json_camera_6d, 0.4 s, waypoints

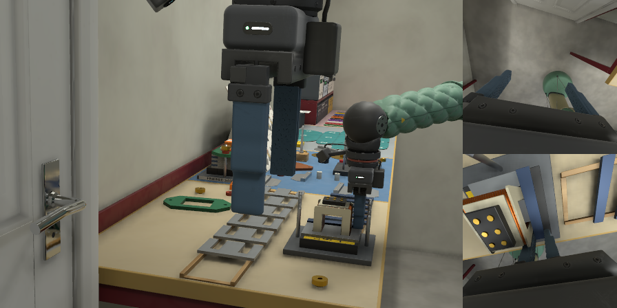R 267 141 1245, -2 98 19, 27 -18 95, 18. L 27 16 443, -4 98 19, 27 -18 95, 110. Base. Camera 422, 4 -98 -19
{"right": {"position": [0.267, 0.141, 1.245], "rotation": [-0.962, -0.070, 0.265, 0.274, -0.176, 0.946], "gripper": 0.018}, "left": {"position": [0.027, 0.016, 0.443], "rotation": [-0.962, -0.090, 0.259, 0.271, -0.176, 0.946], "gripper": 0.110}, "base": [0.000, 0.000, 0.000]}

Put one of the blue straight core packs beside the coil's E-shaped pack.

{"right": {"position": [0.267, 0.141, 1.245], "rotation": [-0.962, -0.069, 0.265, 0.273, -0.176, 0.946], "gripper": 0.033}, "left": {"position": [0.027, 0.016, 0.443], "rotation": [-0.962, -0.090, 0.259, 0.271, -0.176, 0.946], "gripper": 0.110}, "base": [0.000, 0.000, 0.000]}
